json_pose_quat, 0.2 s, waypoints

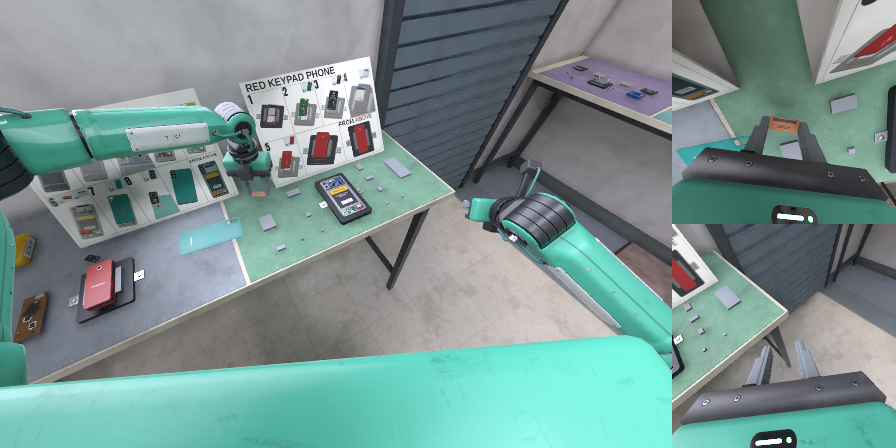R 510 -387 939, 75 -14 -65, -18 -98 1, 34. L 651 183 892, -1 0 -100, -7 -100 0, 43. Base. Camera 129 -6 1387, 61 -4 -79, -7 -100 0
{"right": {"position": [0.510, -0.387, 0.939], "rotation": [0.042, 0.904, -0.081, 0.418], "gripper": 0.034}, "left": {"position": [0.651, 0.183, 0.892], "rotation": [0.002, -0.999, 0.034, 0.005], "gripper": 0.043}, "base": [0.000, 0.000, 0.000]}

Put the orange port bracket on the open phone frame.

{"right": {"position": [0.510, -0.387, 0.938]}, "left": {"position": [0.648, 0.171, 0.902], "rotation": [0.003, -0.994, 0.112, 0.005], "gripper": 0.041}}
